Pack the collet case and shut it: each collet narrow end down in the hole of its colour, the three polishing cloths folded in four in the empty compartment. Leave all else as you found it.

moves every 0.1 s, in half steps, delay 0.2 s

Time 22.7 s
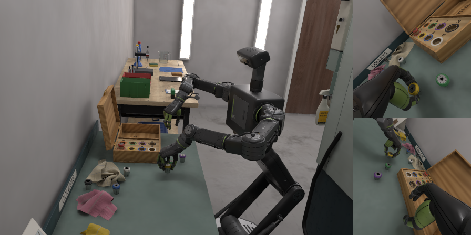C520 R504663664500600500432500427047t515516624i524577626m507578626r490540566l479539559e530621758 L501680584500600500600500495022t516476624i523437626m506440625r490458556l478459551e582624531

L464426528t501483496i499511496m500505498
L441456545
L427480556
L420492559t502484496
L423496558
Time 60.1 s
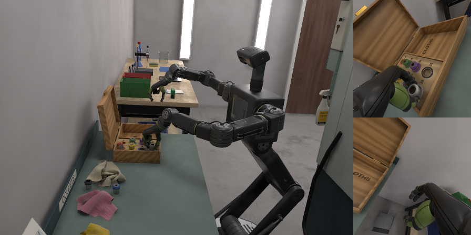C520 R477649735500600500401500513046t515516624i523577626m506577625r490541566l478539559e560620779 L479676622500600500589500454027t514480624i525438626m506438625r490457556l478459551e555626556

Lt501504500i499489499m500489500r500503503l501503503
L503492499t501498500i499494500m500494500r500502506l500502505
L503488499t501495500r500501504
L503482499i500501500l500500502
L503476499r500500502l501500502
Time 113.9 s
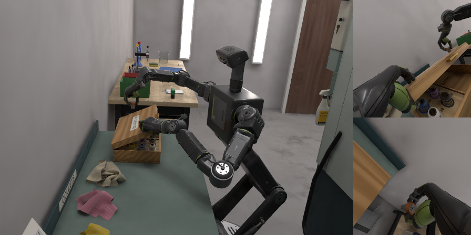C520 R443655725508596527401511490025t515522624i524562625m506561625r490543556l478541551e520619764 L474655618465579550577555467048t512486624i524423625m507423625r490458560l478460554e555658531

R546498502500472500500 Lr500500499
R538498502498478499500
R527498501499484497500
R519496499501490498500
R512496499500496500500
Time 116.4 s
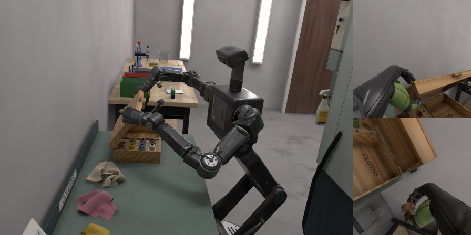C520 R454655726501596528407512465025t515522624i524562625m506561625r490543556l478541551e533620770 L452635616480554582590543494045t515484625i524424626m507424625r490459565l478460559e542653538

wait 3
Rt502517496m499493497 L502498496t500498500
hold
hold
Lt499498499
Li500503500m500502500
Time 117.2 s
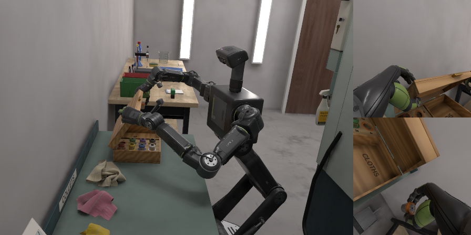C520 R455655726501596528407512465025t516522624i524562625m506562625r490543556l478541551e533620770 L452635616480554582590543494043t515482625i524424626m507424625r490460566l479461560e542653538

L496496498502500496500t499499500i500506500m500505500
L488492496506500494500t499500500
L481488494507498490500t500499500i500501500m499500500
L476488494508498489500t500494499i500501499m500500499r500500499l500500499
L472486494512496486500t500493499r500500497l500500497
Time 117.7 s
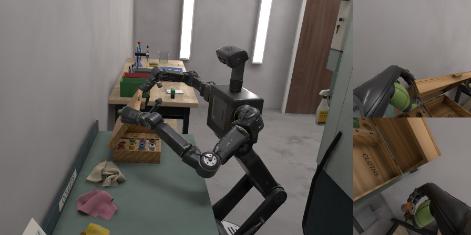C520 R455655726501596528407512465025t516522624i524562625m506562625r490543556l478541551e533620770 L450634615482552583592540495039t515483624i524429626m507428625r490460566l479461560e540652540

L467488494513496484500t500493499i500503499m500502499l501500497
L463488493512494482500m500502500r500500497
L461490492512494482500r500500497l501499498
L460494494512494482500t500497500i500501500m500502500l500499498
L460494494513492480500i500501500r500499498
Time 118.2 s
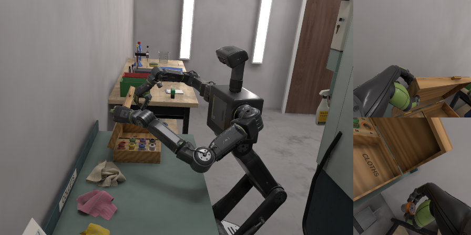C520 R455655726501596528407512465025t516522624i524562625m506562625r490543556l478541551e533620770 L441631614486546588597525502031t516477624i524432625m506429624r490460562l479461557e534648545

L460496494513492480500t499497500i500502500r500499498l500499498
Rt500517496i498490497m500494498 L461498492511492479500m500501500
L463498493510490481500t499502501i500497501m500500501r500500501l500500501
L466500495510490482500i500497501r500502504l501502504
L471502495509492484500m500499501
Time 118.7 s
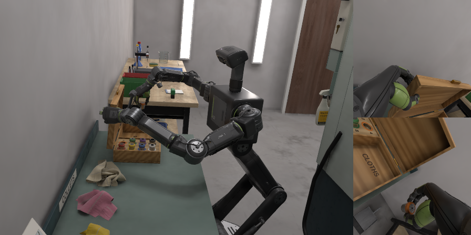C520 R454655726501596528407512465025t516522624i524562625m506562625r490543556l478541551e533620770 L429631613488538592599505511027t515474624i524434625m506431624r490459559l479459554e527642552

L475504496507492488500r500501503
L481502497506494489500r500500502l500500502
L486502497503496490500
L490500497502496492500r500499501
L493500496503496495500r500499501l500500501
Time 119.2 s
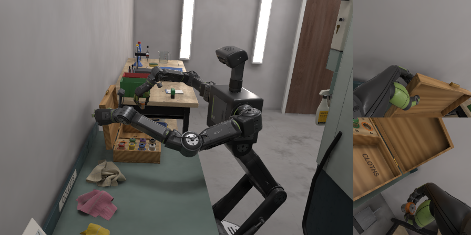C520 R454655726501596528407512465025t515522624i524562625m506562626r490543556l478541551e533620770 L421632613487533593598491517032t515477625i524430626m506430626r490461564l479461558e523638557

hold
L501498498
hold
hold
L504496493t500501500i500498500m500498500
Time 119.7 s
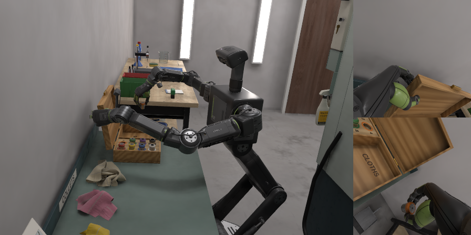C520 R455655726501596528407512465025t515522624i524562625m506562626r490543556l478541551e533620770 L419632613486533594597487519032t515477625i524430626m506430626r490460566l479461560e522637559

L505496487t500507500i500492500m500493500
L505496478i500493500
L506496467
L508494456
L507494449
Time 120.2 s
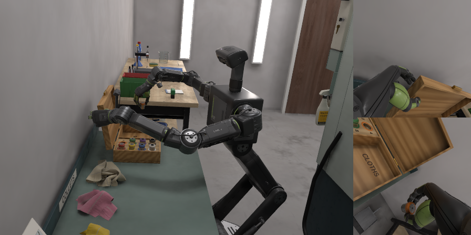C520 R455655726501596528407512465025t515522624i524562625m506562626r490543556l478541551e533620770 L419632609486533594597487519044t515482625i524424626m506424626r490460566l479461560e522637558

L508496452493498501500
L508498461484496500500
L509500471474496502500
L508502477467494502500
L508504481465494502500
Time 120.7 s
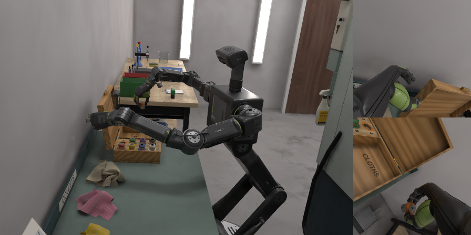C520 R455655726501596528407512465025t515522624i524562625m506562626r490543556l478541551e533620770 L420632597484543589597490522046t515483625i524423626m506423626r490460566l479461560e525634552

L508504481465494502500
L508506481464494503500
L508506481464494503500
L510506482465494502500
L510506482465494502500
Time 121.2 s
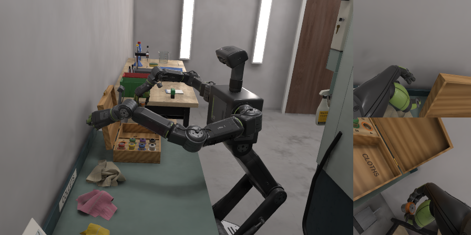C520 R455655726501596528407512465025t515522624i524562625m506562626r490543556l478541551e533620770 L421636591478569569596502529046t515483625i524423626m506423626r490460566l479461560e526628548

L508506481464494503500
L507508483466494504500
L509508484467494502500
L509508484465494502500
L507508483465494502500
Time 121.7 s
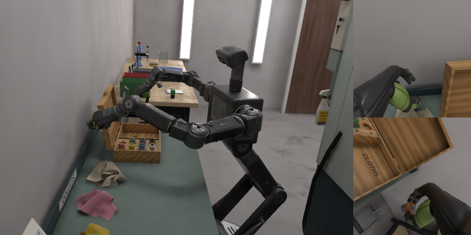C520 R455655726501596528407512465025t515522624i524562625m506562626r490543556l478541551e533620770 L422639586472587541594514532046t515483625i524423626m506423626r490460566l479461560e527623546

L507508483465494502500
L508510486467494502500
L507508488470494502500
L507508488472494501500
L507508488476496503500
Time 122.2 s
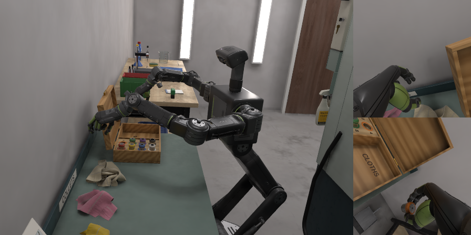C520 R455655726501596528407512465025t515522624i524562625m506562626r490543556l478541551e533620770 L423642580469595510591527531046t515483625i524423626m506423626r490460566l479461560e527619546

L506506489480498503500
L505502491484496500500
L506502494488498501500
L504500497491498500500
L504500497
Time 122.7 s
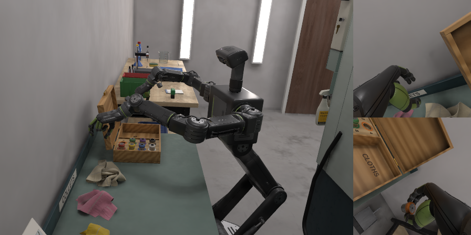C520 R455655726501596528407512465025t515522624i524562625m506562626r490543556l478541551e533620770 L424644578467594492590533528046t515483625i524423626m506423626r490460566l479461560e527618547

L503498499
hold
hold
R503498481500496500500
R506498464500492500500
R505500448500490500500t502516496i498489496
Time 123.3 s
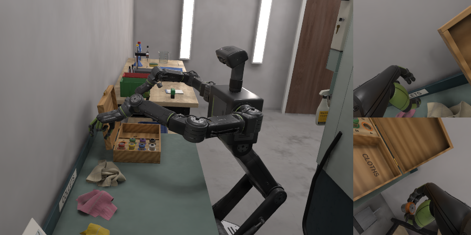C520 R455655726501596528407512465025t515522624i524562625m506562626r490543556l478541551e533620770 L424645577468594490590534528046t515483625i524423626m506423626r490460566l479461560e526618547

R506502435500486500500
R505502419502482501500
R507502408502480501500
R509504405500480500500
R509504405498478499500
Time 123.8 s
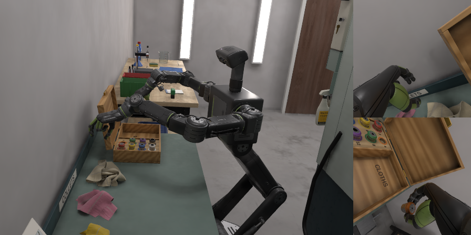C520 R455656706497596529413512451025t515522624i523562625m506562626r490543556l478541551e522620765 L424645577468594490590534528046t515483625i524423626m506423626r490460566l479461560e526618547

R504504404499478502500
R499502406499480502500e440496451
R494504406500486500500e436492442
R487502407500494500500
R483502409
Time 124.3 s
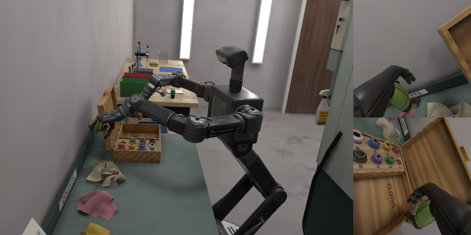C520 R454659680492596527424512437025t515522624i523562625m506562626r490543556l478541551e505619753 L424645577468594490590534528046t515483625i524423626m506423626r490460566l479461560e526618547

R480502407
R477504408
R474502409
R474502409
R475504411
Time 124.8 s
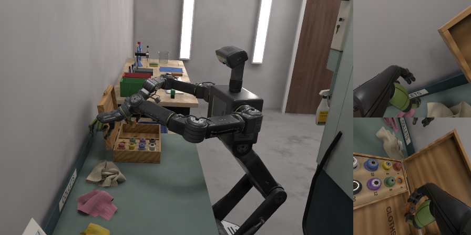C520 R448661655492596527424512436025t515522624i523562625m506562626r490543556l478541551e489619732 L424645577468594490590534528046t515483625i524423626m506423626r490460566l479461560e526618547

R474512422
R472522439
R480534466 L504498500499500502500
R490540490
R497532501
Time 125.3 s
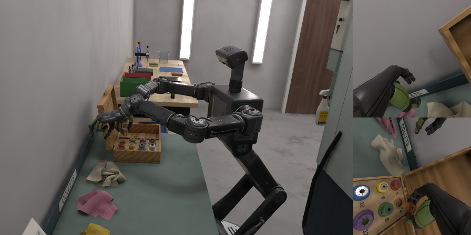C520 R440666636492596527424512436025t515522624i523562625m506562626r490543556l478541551e482621714 L424645577468594490590534528046t515483625i524423626m506423626r490460566l479461560e527618547

R501520503
R502510501
R503502499
hold
hold
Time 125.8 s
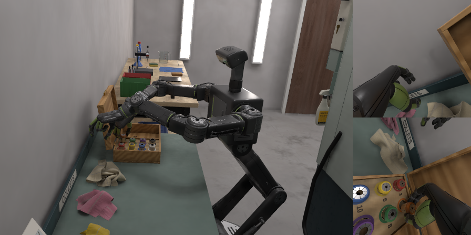C520 R439673637492596527424512436025t515522624i523562625m506562626r490543556l478541551e483624714 L424645577467594490590534528046t515483625i524423626m506423626r490460566l479461560e527618547

hold
hold
hold
R503494499
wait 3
R503498495
R501498489
R500502491t500516496
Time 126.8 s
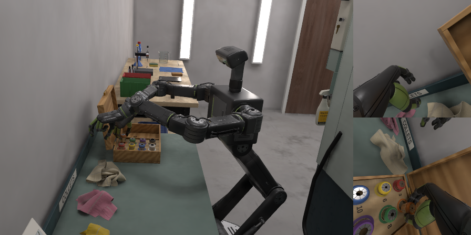C520 R439672636492596527424512436025t515522624i523562625m506562626r490543556l478541551e482624713 L424645577467594490590534528046t515483625i524423626m506423626r490460566l479461560e527618547

R500506496
R501508498
R503508499
hold
hold
